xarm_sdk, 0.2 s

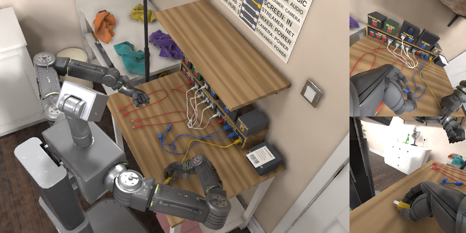R 322 -163 16, -49 1 -87, 2 100 0, 11, tips 13 28 104, 20 52 105, 5 52 105, -8 34 48, -18 34 44. L 430 122 193, -22 -86 -47, -91 1 41, 10, tips 15 -23 91, 15 -55 91, 6 -37 63, -8 -34 55, -18 -33 50. Base. Camera -211 -659 1395, 46 42 -78, 71 -70 4
right.set_servo_cartesian([322.4, -162.9, 15.8, -180.0, -29.1, 178.7])
right.set_gripper_position(115)
right.move_thumb(12.6, 28.4, 104.2)
right.move_index(19.9, 51.6, 105.2)
right.move_middle(5.0, 52.2, 105.1)
right.move_ring(-8.2, 34.3, 48.4)
right.move_little(-18.0, 33.7, 43.7)
left.set_servo_cartesian([429.6, 122.3, 192.6, 138.7, -51.7, -56.2])
left.set_gripper_position(108)
left.move_thumb(14.6, -23.2, 90.6)
left.move_index(14.6, -55.4, 91.5)
left.move_middle(5.6, -36.8, 62.5)
left.move_ring(-8.4, -33.7, 55.5)
left.move_little(-18.2, -33.2, 49.5)
base.move(0.0, 0.0, 0.0)

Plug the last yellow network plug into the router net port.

right.set_servo_cartesian([322.9, -162.9, 26.3, -180.0, -29.1, 178.7])
right.set_gripper_position(0)
right.move_thumb(13.5, 38.4, 100.9)
right.move_index(19.4, 45.8, 104.1)
right.move_middle(5.5, 48.3, 103.2)
right.move_ring(-8.3, 34.4, 48.2)
right.move_little(-17.7, 33.8, 43.4)
left.set_servo_cartesian([429.6, 122.2, 192.6, 138.7, -51.7, -56.2])
left.set_gripper_position(109)
left.move_thumb(14.6, -22.3, 90.6)
left.move_index(14.2, -56.0, 91.3)
left.move_middle(5.6, -36.9, 61.8)
left.move_ring(-8.4, -33.6, 55.0)
left.move_little(-18.0, -33.1, 49.1)
base.move(0.1, 0.1, 0.0)
